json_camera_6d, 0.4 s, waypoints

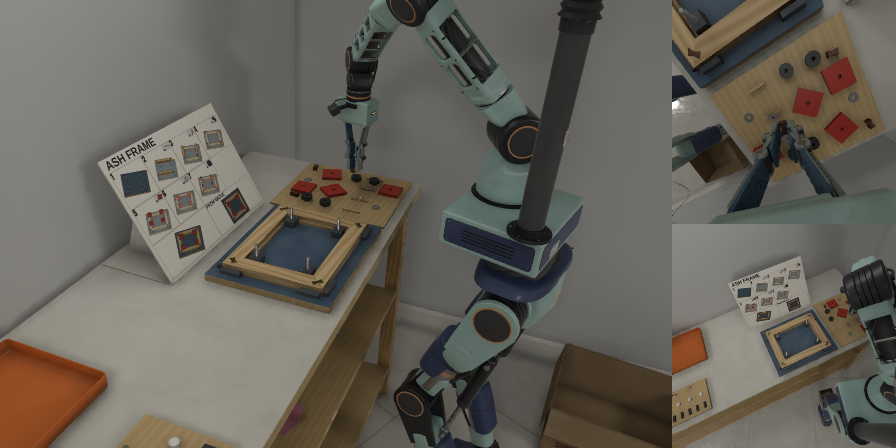R 52 -168 1617, -3 86 51, -81 -32 50, 13. Base. Camera 772, 4 -86 -50
{"arm": {"position": [0.052, -0.168, 1.617], "rotation": [-0.590, 0.391, -0.706, -0.807, -0.322, 0.496], "gripper": 0.013}, "base": [0.000, 0.000, 0.000]}

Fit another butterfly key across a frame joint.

{"arm": {"position": [-0.071, -0.126, 1.539], "rotation": [-0.849, 0.239, -0.472, -0.527, -0.448, 0.722], "gripper": 0.007}, "base": [0.000, 0.000, 0.000]}
